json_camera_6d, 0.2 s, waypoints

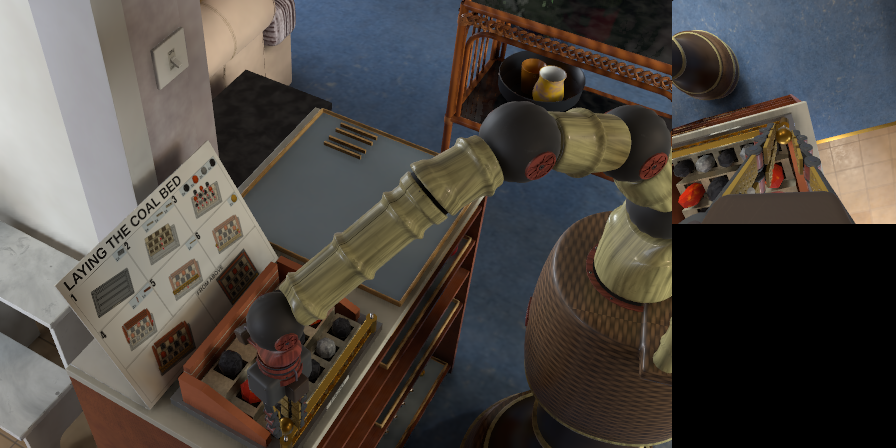R -85 322 1399, 0 67 74, -69 54 -49, 24. Base. Camera 1369, 1 -68 -73
{"arm": {"position": [-0.085, 0.322, 1.399], "rotation": [0.724, 0.513, -0.461, -0.690, 0.537, -0.486], "gripper": 0.024}, "base": [0.000, 0.000, 0.000]}

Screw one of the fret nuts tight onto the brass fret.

{"arm": {"position": [-0.085, 0.331, 1.409], "rotation": [0.724, 0.513, -0.461, -0.689, 0.530, -0.494], "gripper": 0.000}, "base": [0.000, 0.000, 0.000]}
